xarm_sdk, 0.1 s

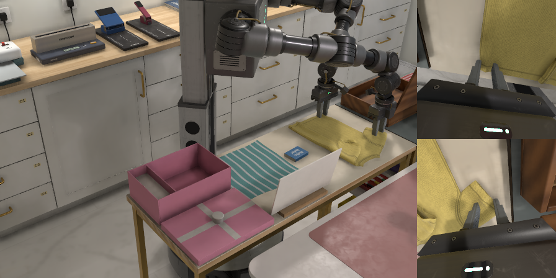R 611 -7 14, 0 0 -100, 66 75 0, 31. L 392 91 14, 0 -1 -100, -66 -75 0, 24. Base. Camera 332 -1800 1053, -19 82 -54, 98 21 -1
right.set_servo_cartesian([610.8, -6.6, 14.5, 179.9, 0.2, 138.9])
right.set_gripper_position(239)
left.set_servo_cartesian([392.0, 91.0, 14.3, 179.8, -0.2, -41.2])
left.set_gripper_position(189)
base.move(0.0, 0.0, 0.0)

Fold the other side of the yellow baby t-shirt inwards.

right.set_servo_cartesian([608.6, -8.7, 11.3, 179.8, 0.1, 138.8])
right.set_gripper_position(216)
left.set_servo_cartesian([390.9, 89.8, 12.1, 179.9, -0.2, -41.2])
left.set_gripper_position(177)
